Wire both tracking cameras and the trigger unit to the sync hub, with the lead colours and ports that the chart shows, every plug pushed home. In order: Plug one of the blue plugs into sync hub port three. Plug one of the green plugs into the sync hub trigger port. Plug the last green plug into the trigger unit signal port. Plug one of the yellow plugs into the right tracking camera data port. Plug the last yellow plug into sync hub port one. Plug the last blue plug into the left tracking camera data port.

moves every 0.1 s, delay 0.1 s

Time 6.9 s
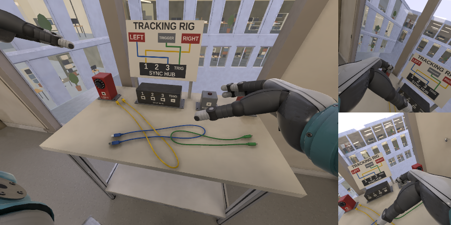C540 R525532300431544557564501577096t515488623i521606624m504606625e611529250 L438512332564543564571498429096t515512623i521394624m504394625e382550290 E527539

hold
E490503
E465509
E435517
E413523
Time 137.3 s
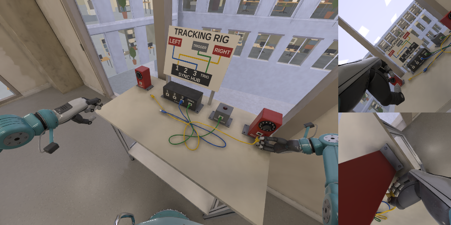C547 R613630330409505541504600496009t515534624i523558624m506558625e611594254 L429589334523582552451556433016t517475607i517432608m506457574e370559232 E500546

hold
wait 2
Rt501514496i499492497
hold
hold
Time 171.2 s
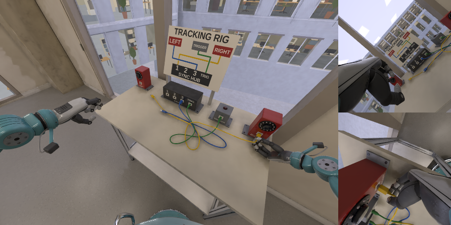C547 R610630330444500583500600500007t515534624i524556626m507556625e617592220 L429588334523582552451556433016t517475607i517432608m506457574e369559232 E500546

R502499501t500503501m500495500
R504499502t500504500m500494500
R506498504t500507499m500494499
R507497506t500507499m499494499
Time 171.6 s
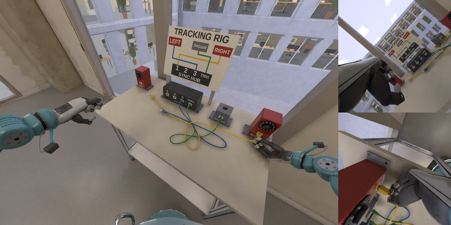C547 R611630330443500582500600500002t514536625i524556626m507551626e618592221 L429588335523582552451556433016t517475607i517432608m506457574e370559232 E500546

R507497508t501505500i500499500m499497499
R508497509501501500500t502509497i500495498m499494497
R508496509t504516495i499490497m499491495
R506497506t505520493i498487496m499489495
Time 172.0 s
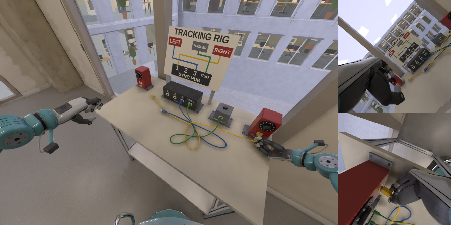C547 R612630332443501582500600499001t511537625i524557626m507549626e618592223 L429588334523582552451556433016t517475607i517432608m506457574e370559232 E500546

hold
Rm498491495
Rm497491495
hold
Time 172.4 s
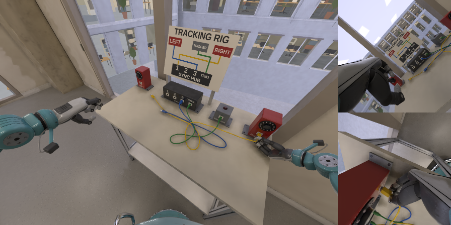C547 R612630332443501582500600499000t511537625i525557627m506548626e618592224 L429588335523582552451556433016t517475607i517432608m506457574e370559232 E500546

hold
R507497505
R509497504
hold
hold
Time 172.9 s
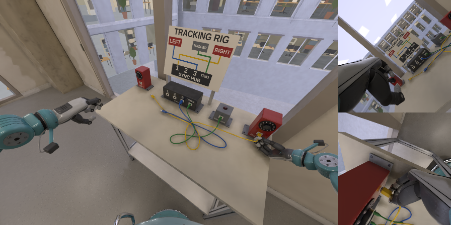C547 R613630332443501582499600499000t510538625i525557627m506548626e618591224 L429588335523582552451556433016t517475607i517432608m506457574e370559232 E500546

R506497505
hold
hold
hold
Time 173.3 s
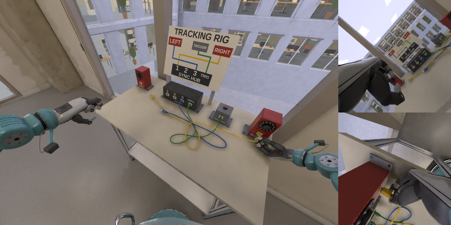C547 R613630332443501582500600499000t510538625i525557627m506548626e618591224 L429588335523582552451556433016t517475607i517432608m506457574e370559232 E500546

hold
hold
R508497505
R509497505
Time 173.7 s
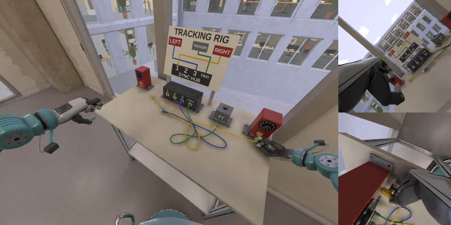C547 R613630332443501582500600499000t510538625i525557627m506548626e618591224 L429588335523582552451557433016t517475607i517432608m506457574e370559232 E500546

hold
hold
R505497503
hold
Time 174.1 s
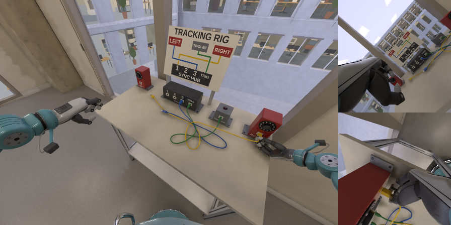C547 R614630332443501582500600499000t510538625i525557627m506548626e618591224 L429588335523582552451556433016t517475607i517432608m506457574e370559232 E500546

Rt507523492i496486495m499489494
R506497504t508532485i495481492m498484490
R506497505t508534483i495480491
Rt508534483i496479491m496483490
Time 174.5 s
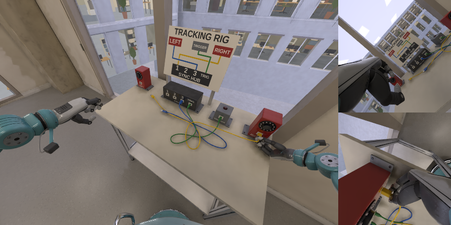C547 R614630332443501582500600499000t511539625i523557627m507548626e618591225 L429588335523582552451556433016t517475607i517432608m506457574e370559232 E500546

hold
R506498504
hold
R505498503t510533484
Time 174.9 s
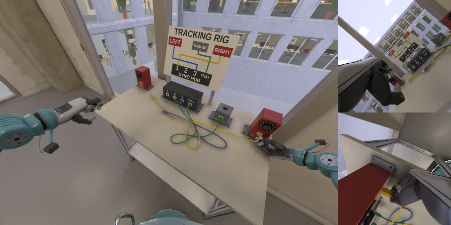C547 R614630332443501582500600499000t509540624i519557626m507547626e618591225 L429588335523582552451556433016t517475607i517432608m506457574e370559232 E500546

R502499501t509523491i502484494m498493494
R500500499500500500500t507502498i504499498m500510500
R500500499t506487500i503510499m501520499
R501500500499499499500t506484500i502512499m501520500
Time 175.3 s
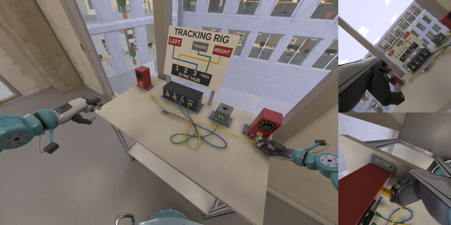C547 R614630332444501583500600499000t509540624i522558627m505549625e618591224 L429588334523582552451556433016t517475607i517432608m506457574e370559232 E500546

R502499499496500493500t505484501i502511499m501514500
R501498498491500487500t502491501i501505500
R502496494489500485500t500498501i501500500m500504501
R506493490489500484500t499501500i500499500
